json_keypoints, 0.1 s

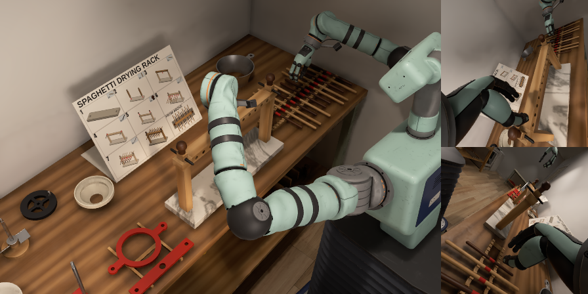R 574 -188 179, 0 11 -99, 2 99 11, 17, tips 12 25 105, 18 54 106, 4 54 106. L 440 329 386, 0 0 -100, -87 50 0, 35, tips 12 -16 105, 18 -63 105, 4 -63 105. Base. Camera -254 956 1250, 51 -47 -72, -68 -74 1
{"right": {"points": [573.8, -200.4, 298.0, 573.3, -205.9, 176.8, 574.1, -169.6, 180.6], "thumb": [12.4, 24.9, 104.7], "index": [17.9, 54.0, 105.9], "middle": [3.6, 54.2, 105.7]}, "left": {"points": [440.4, 328.9, 506.4, 416.5, 342.3, 386.4, 463.8, 315.1, 386.4], "thumb": [12.2, -15.6, 104.7], "index": [17.8, -62.7, 105.3], "middle": [3.5, -62.9, 105.2]}, "base": [0.0, 0.0, 0.000]}

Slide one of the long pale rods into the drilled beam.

{"right": {"points": [573.7, -200.0, 298.3, 573.3, -205.9, 177.0, 574.2, -169.3, 180.8], "thumb": [12.2, 25.0, 104.7], "index": [17.9, 53.9, 105.9], "middle": [3.6, 54.1, 105.8]}, "left": {"points": [440.4, 329.3, 506.5, 416.6, 342.5, 386.5, 463.7, 315.4, 386.5], "thumb": [12.4, -14.8, 104.4], "index": [18.3, -63.4, 105.7], "middle": [2.9, -63.0, 105.8]}, "base": [3.9, -35.2, 0.079]}
